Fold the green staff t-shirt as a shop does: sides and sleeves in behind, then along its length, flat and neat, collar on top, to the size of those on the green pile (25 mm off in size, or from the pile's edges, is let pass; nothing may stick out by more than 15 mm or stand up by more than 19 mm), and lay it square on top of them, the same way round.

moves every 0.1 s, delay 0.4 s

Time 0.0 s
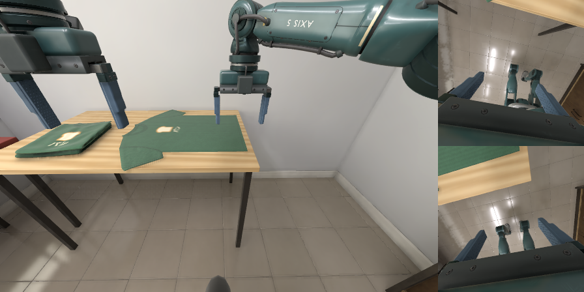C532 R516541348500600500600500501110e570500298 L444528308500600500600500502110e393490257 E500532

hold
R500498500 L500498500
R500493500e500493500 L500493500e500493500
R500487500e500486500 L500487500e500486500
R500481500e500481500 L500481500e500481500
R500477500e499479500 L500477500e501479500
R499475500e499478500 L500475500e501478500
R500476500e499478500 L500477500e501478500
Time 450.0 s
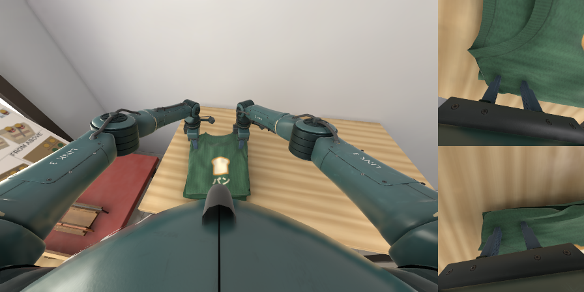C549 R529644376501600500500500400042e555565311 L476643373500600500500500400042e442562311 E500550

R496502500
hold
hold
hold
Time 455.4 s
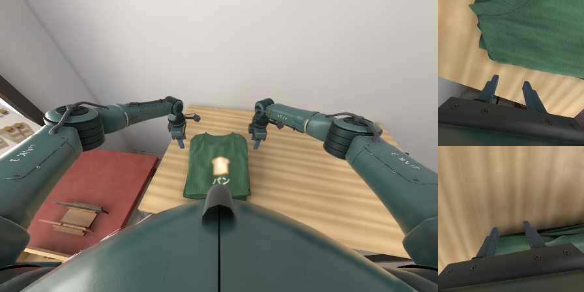C550 R547642374500600500500500400052e576563309 L460639371500600500500500400052e424557310 E500550

R498506500 L502505500
R499505499 L501504499
R499503499
hold
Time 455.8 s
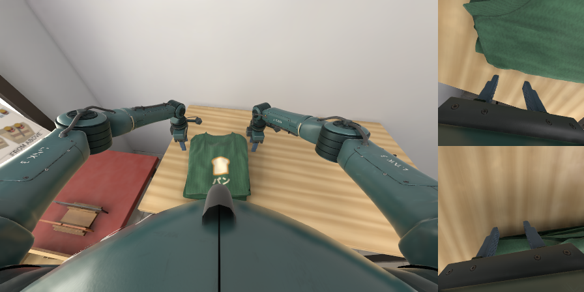C550 R545647374501600500500500400052e572565309 L462643371500600500500500400052e427559310 E500550

hold
R499500500
R498500500 L501500501
R497499500
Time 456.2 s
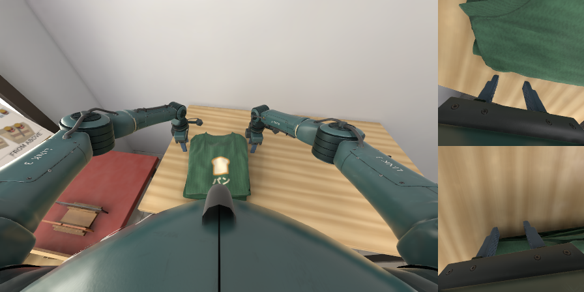C550 R545649374501600500500500400052e571566309 L463644371500600500500500400052e428560310 E500550

R497499501 L502500500
R496500501
R496500500 L502500500
R496499499 L502500500
R496499500 L503500500
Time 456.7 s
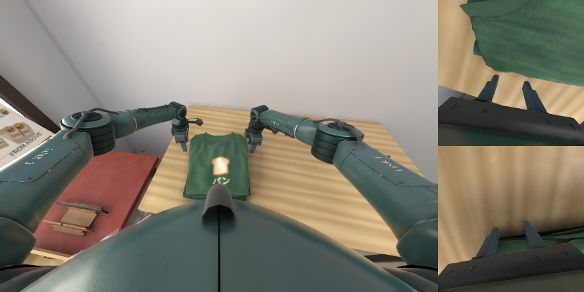C550 R544649374501600500500500400052e570566309 L463644371500600500501500400052e429560310 E500550

R496499500 L503500500
R496498500 L502500500
R496497500 L502500500
R495496500 L503500500
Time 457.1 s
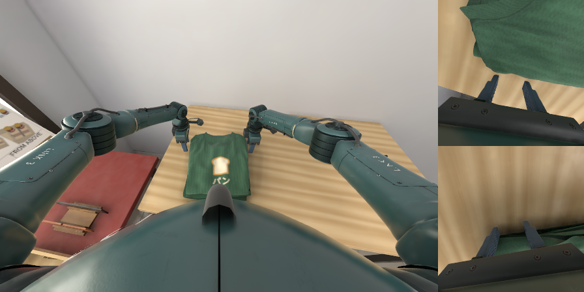C550 R542648374501600500500500400052e569566309 L463644371500600500501500400052e429560310 E500550

R495496500 L503500500
R495497500 L502500500
R495497500 L502500500
R495498500 L503500500
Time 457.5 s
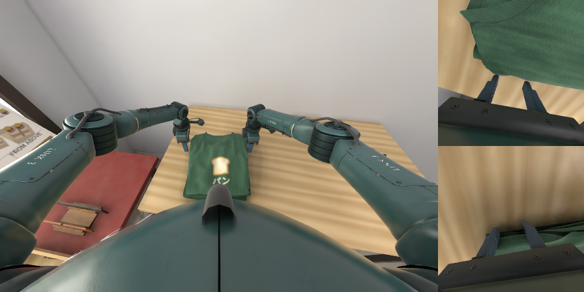C550 R540648374501600500500500400052e568566309 L465644371500600500501500400052e430560310 E500550

R496498500 L503500500
R496499500 L502500500
R495499500 L502500500
R495499500 L502500500
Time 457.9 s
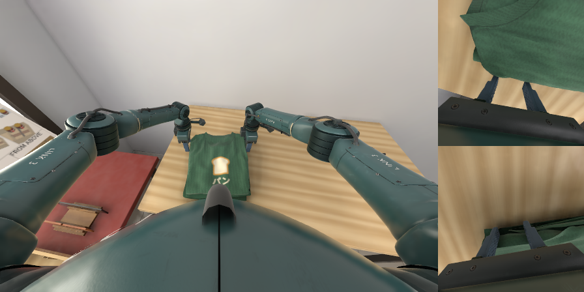C550 R538646374501600500500500400052e567565310 L466644371500600500501500400052e431560310 E500550

R495499500 L502500500
R495500500 L502500500
R495500500
R496500500 L501500500
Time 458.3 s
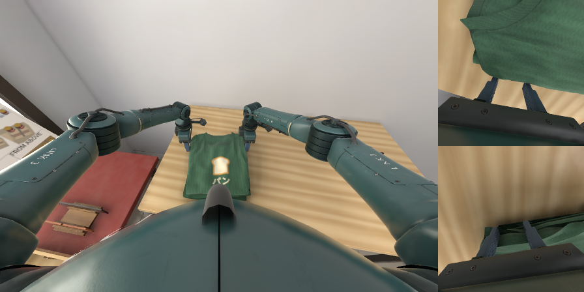C550 R536646374501600500500500400052e566565310 L467644371500600500501500400052e431561310 E500550

R497500500 L501500500
R497500500 L501500500
hold
hold
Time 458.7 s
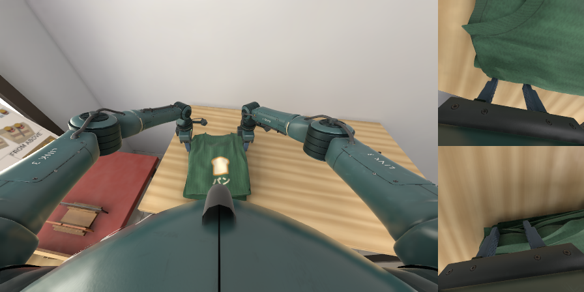C550 R534645374501600500500500400052e565565310 L468644371500600500500500400052e432561310 E500550

hold
hold
hold
hold
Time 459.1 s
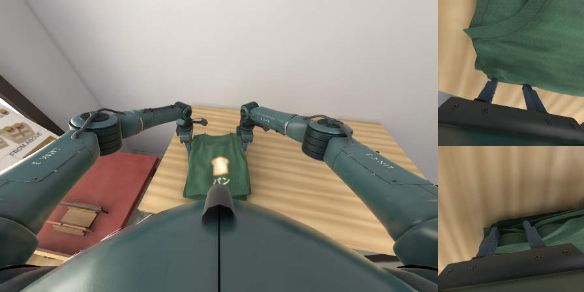C549 R533645374501600500500500400052e564565310 L468644371500600500501500400052e432561310 E500550

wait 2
R501501500 L499500500
R503500501 L497500501
R505500501 L495500501
R507500501 L494500500
R508500501 L494500500
R509499501 L493499500
R509499500 L492499500
R510498500 L492499500
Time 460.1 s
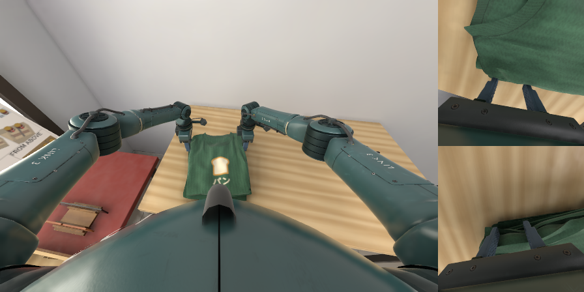C550 R534645374501600500500500400052e564565310 L467644371500600500501500400052e432561310 E500550

R511498499 L493499500
R511498498 L492498499
R513497498 L492497498
R513495497 L492496497e491493500
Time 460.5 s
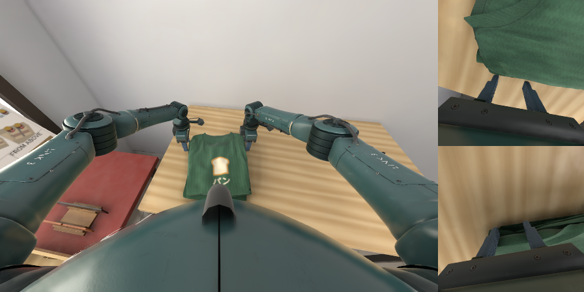C550 R538645374501600500500500400052e567565310 L464644371500600500501500400052e429560310 E500550

R513491494 L491492494
R514487491 L490487492
R514483489 L491483489
R514480487 L492480487
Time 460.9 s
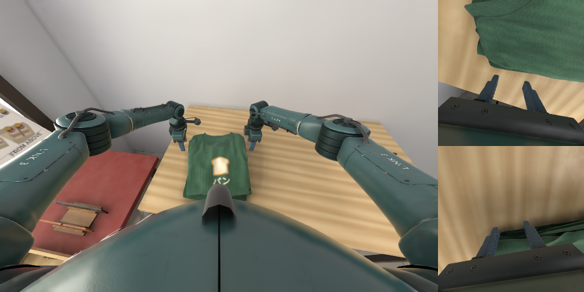C550 R543644374501600500500500400052e573564310 L460643371500600501500501400052e426560309 E500550

R513480486 L493480486
R512481485 L495481485
R510481484 L497482484
R509482484 L498483483
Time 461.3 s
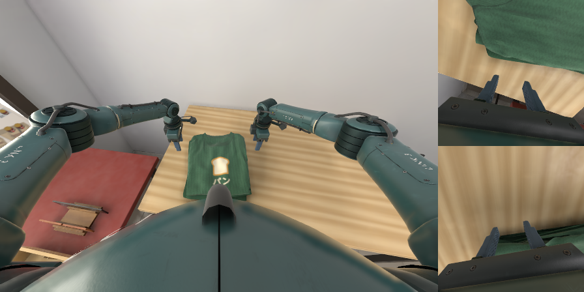C550 R549638370501600500500500400052e584561308 L456638367500600501500501400052e417555308 E500550

R508483483 L498484482
R507485482 L498484483e486488493
R506486482 L498485483e487489493
R505486483 L498486483499500499500e487491492
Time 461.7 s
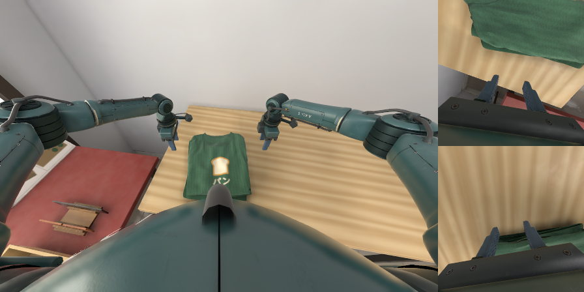C550 R554630363501600500500500400052e596556304 L453629361500600501500501400052e408549305 E500550

R504487484 L498488484e488493492
R504489486 L499489486e490492494
R503492487499500500500e510497493 L499492487
R502492490e507493495 L499492490
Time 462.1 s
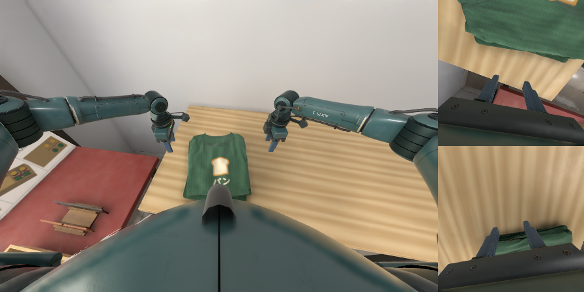C549 R558623356501600501500501400052e604552299 L452623353500600501500501400052e401544301 E500550

R501495495 L500495495
L500500498
R500500500
hold
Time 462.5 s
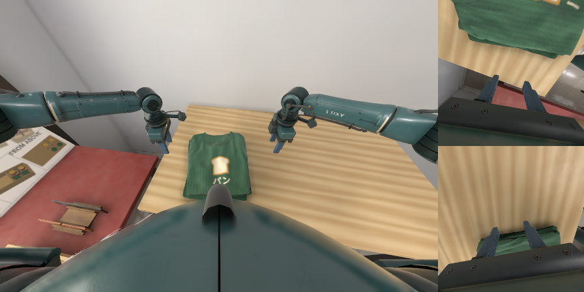C550 R559617349500600500500500400052e610549295 L451617346500600500500500400052e396540298 E500550

hold
R500500501500502500500 L500500501
R501500501500504500500 L500501502
R500500501500505500500 L500501502
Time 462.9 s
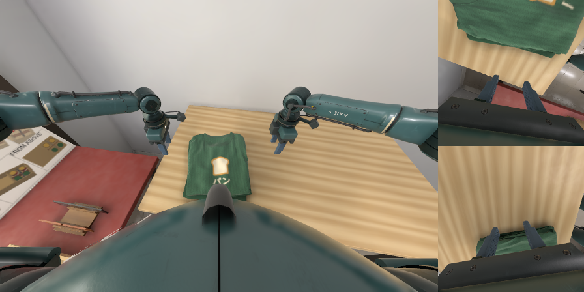C550 R560616348501600500500500400052e610548295 L451616345500600500500500400052e395539297 E500550

R500500501500506500500 L500500502
R500500501500507500500 L499500502
R500501501500507500500 L499501503
R500501501500507500500 L500501503
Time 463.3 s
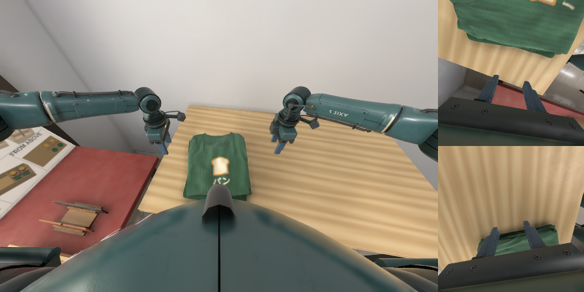C550 R560616348500600500496500400052e610548295 L451616345500600500500500400052e396540297 E500550

R500501502500508500500 L501501503
R500500502500508500500 L500501503
R500500502500509500500 L500502503
R501501502500510500500 L500502504
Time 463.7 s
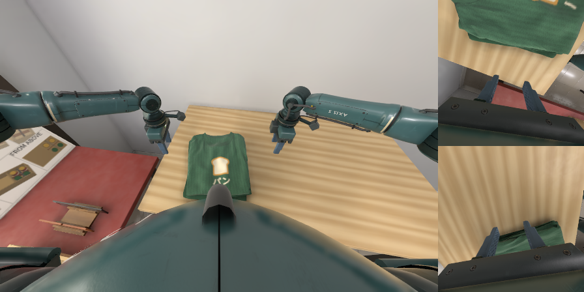C549 R560617349500600500486500401052e610548295 L451617346500600500500500400052e396540298 E500550

R501502502500510500500 L500502504
R500501502500510500500 L500502503
R500501502500510500500 L500502504
R500501502500511500500 L500502504
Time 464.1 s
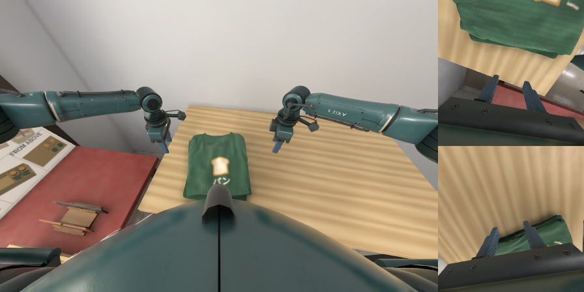C549 R560617349500600500472500404052e610549295 L451617348500600500500500400052e397540298 E500550

R500502502500512500500 L500502504
R501502503500512499500 L500502504
R501502503500513499500 L500502504
R500502503500513500500 L500503505
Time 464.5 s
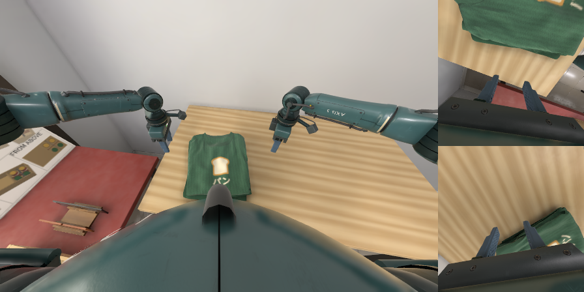C549 R560617350500600500458500409052e609549296 L451618350500600500500500400052e398541299 E500550

R500502503500513500500 L500503505
R501502503500514500500 L501503505
R501502503500514500500 L501503504
R500503503500514500500 L500503504
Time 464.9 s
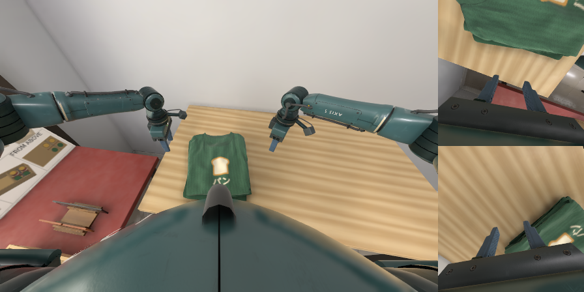C550 R560618351501600499441500420052e609550296 L451619351501600500500500400052e399542300 E500550

R500503503500515500500 L500504505
R500503504500515500500 L501504505
R501503504501515500500 L501504505
R501504503501515500500 L500504505
